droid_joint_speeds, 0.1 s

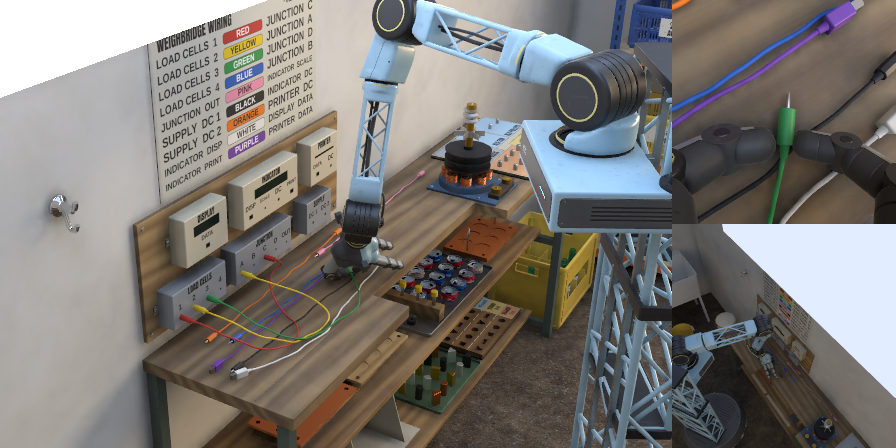R joints 48 81 19 107 47 -51 61, 520 -399 809, 8 -55 -83, -91 -37 16, 12, tips 0 -18 157, 30 123 159, 0 17 160, -30 125 157. Torso joints 798. Base. Camera 537 1766 2041, 1 -89 -45, -100 -1 1

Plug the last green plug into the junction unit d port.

[0.00, 0.00, 0.00, 0.00, 0.00, 0.00, 0.00, 0.96, 0.000, 0.023, 0.000, 0.000, -0.010, 0.009, 0.000, -0.025, 0.001, 0.000, 0.000, 0.000, 0.000, 0.000, 0.000, 0.00]
